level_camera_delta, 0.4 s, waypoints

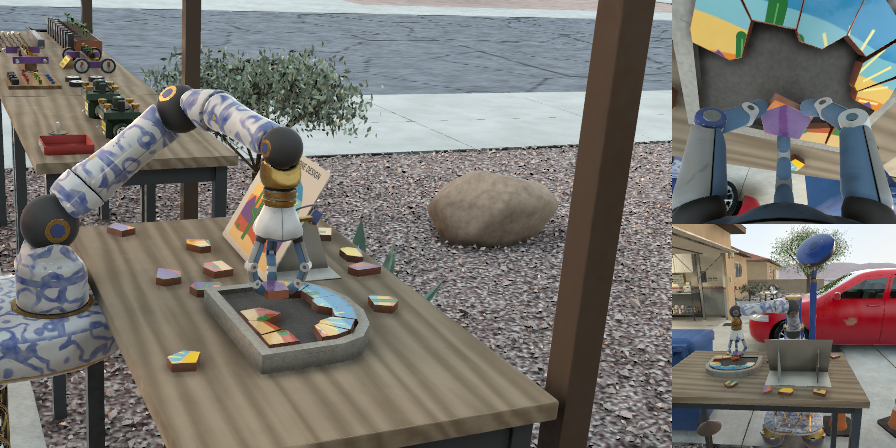R -74 624 1609, -1 100 -6, 24 -6 -97, 45, tips 0 -29 146, 25 15 146, -28 16 146. Base. Camera 709, 2 30 95, 100 -6 0

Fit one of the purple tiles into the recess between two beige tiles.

R538501428500500499485t499514495i480493492m523488490 B500500500
